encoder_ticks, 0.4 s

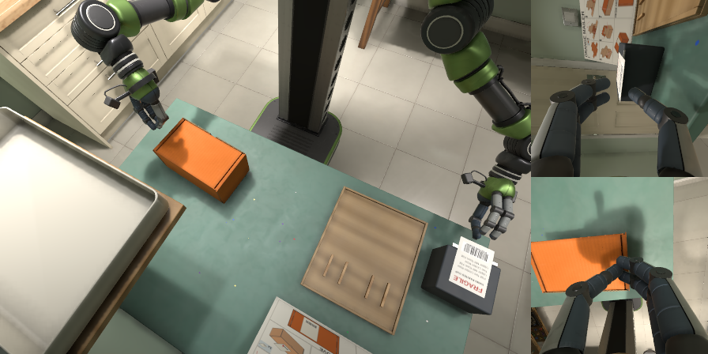R joints 2 8 102 43 -94 99, 554 -153 180, 19 5 -98, -9 -99 -6, 0, tips 0 -4 144, 12 4 146, -12 4 146. L joints 77 22 43 51 -64 -100, 409 679 82, 100 -1 -8, -8 0 -100, 25, tips 0 22 145, 12 -21 147, -12 -21 147. Torso joints 739. Base. Camera 765 316 753, -33 -23 -91, -48 88 -5
2070,2137,3209,2539,978,3171,0,0,-4,144,12,4,146,-12,4,146,2918,2303,2533,2627,1321,905,25,0,22,145,12,-21,147,-12,-21,147,739,0,0,2048

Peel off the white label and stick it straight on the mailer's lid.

2070,2137,3209,2539,977,3172,0,0,-4,144,12,4,145,-12,2,146,2882,2361,2397,2701,1392,842,26,0,22,146,12,-21,146,-12,-21,147,739,0,0,2048
